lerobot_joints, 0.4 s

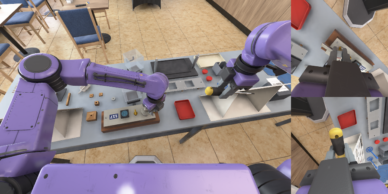R joints 133 78 68 126 -26 -127 4, 379 -300 318, 0 0 -100, 100 0 0, 32. L joints 100 13 75 106 -56 -91 -22, 378 -38 152, -1 1 -100, -65 76 1, 19. Torso joints 841. Base. Head 0 57. Camera 120 0 683, 54 0 -84, 0 -100 0
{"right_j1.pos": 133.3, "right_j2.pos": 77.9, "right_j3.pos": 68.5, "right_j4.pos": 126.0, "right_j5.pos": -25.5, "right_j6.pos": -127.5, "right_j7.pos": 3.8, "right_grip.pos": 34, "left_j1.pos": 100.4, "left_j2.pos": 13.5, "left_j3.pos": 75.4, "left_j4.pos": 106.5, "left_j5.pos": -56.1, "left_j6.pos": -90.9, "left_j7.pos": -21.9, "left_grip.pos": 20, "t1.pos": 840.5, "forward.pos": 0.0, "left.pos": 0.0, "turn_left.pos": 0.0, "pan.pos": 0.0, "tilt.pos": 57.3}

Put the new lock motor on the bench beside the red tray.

{"right_j1.pos": 133.2, "right_j2.pos": 77.9, "right_j3.pos": 68.7, "right_j4.pos": 126.0, "right_j5.pos": -25.5, "right_j6.pos": -127.5, "right_j7.pos": 3.9, "right_grip.pos": 23, "left_j1.pos": 87.4, "left_j2.pos": -6.1, "left_j3.pos": 76.8, "left_j4.pos": 85.0, "left_j5.pos": -64.6, "left_j6.pos": -91.5, "left_j7.pos": -49.4, "left_grip.pos": 0, "t1.pos": 840.7, "forward.pos": 0.0, "left.pos": 0.0, "turn_left.pos": 0.0, "pan.pos": 0.0, "tilt.pos": 57.3}
